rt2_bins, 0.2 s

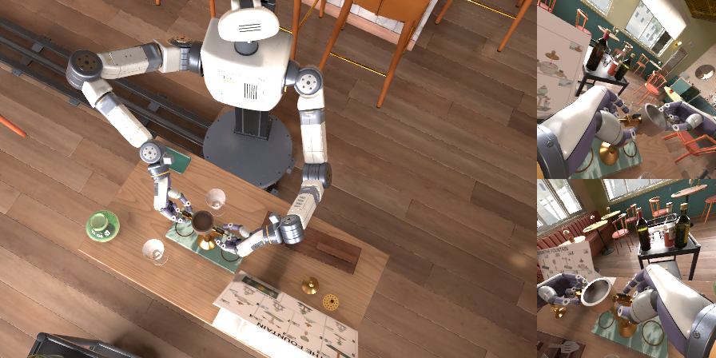R 605 -67 971, 21 78 -59, 97 -26 0, 14, tips 15 27 124, 16 67 126, 6 43 74, -10 41 64, -22 39 59. L 640 62 967, -25 -92 -32, -96 26 0, 19, tips 15 -23 124, 15 -71 125, 6 -44 75, -10 -40 66, -21 -39 59. Base. Camera 987 220 2407, -36 -4 -93, -21 98 5

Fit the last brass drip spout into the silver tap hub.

0 125 117 131 128 128 128 218 128 128 128 128 128 128 128 128 128 128 128 128 128 128 128 132 141 129 128 128 128 206 128 128 128 128 128 128 128 128 128 128 128 128 128 128 128 128 128 128
